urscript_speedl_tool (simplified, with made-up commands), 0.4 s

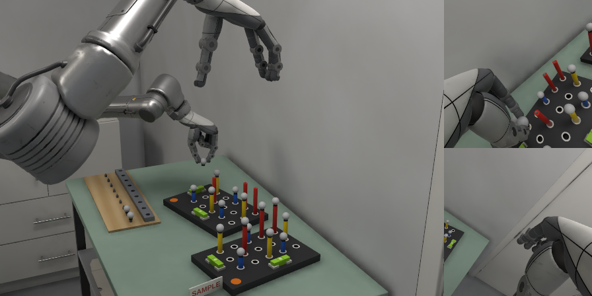R 18 228 940, 0 100 0, 92 0 40, 104, tips 9 -10 133, 25 112 135, 7 113 135, -11 113 131. L -54 634 1587, -1 100 0, -96 -1 -28, 5, tips 16 -35 134, 17 -64 135, 7 -48 68, -11 -46 61. Base. Camera 792, 0 36 93, 100 0 0

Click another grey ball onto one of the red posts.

right: speedl(in_tool([-0.001, 0.000, 0.000, 0.00, 0.00, 0.00]), a=5)
right: rq_move(0)
right: set_thumb([0.000, 0.000, 0.000])
right: set_index([0.000, 0.000, 0.000])
right: set_middle([0.000, 0.000, 0.000])
right: set_ring([0.000, 0.000, 0.000])
left: speedl(in_tool([0.041, -0.060, 0.028, 0.00, 0.00, 0.00]), a=5)
left: rq_move(255)
left: set_thumb([0.000, 0.000, 0.000])
left: set_index([0.000, 0.000, 0.000])
left: set_middle([0.000, 0.000, 0.000])
left: set_ring([0.000, 0.000, 0.000])
set_base([0.000, 0.000, 0.000])
